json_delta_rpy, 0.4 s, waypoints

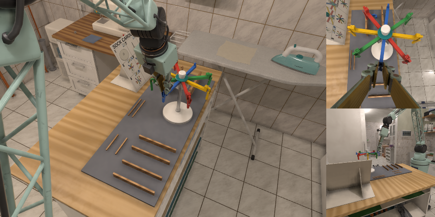R 763 -101 1127, 32 -10 -94, -36 -93 -2, 14. Base. Camera 70 -247 1726, 68 15 -72, 24 -97 3

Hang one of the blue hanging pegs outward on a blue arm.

{"arm": {"position": {"x": 0.7, "y": -0.4, "z": -8.5}, "grip": 0.00}, "base": {"forward": 0.1, "left": -0.1, "turn_left": 0.0}}
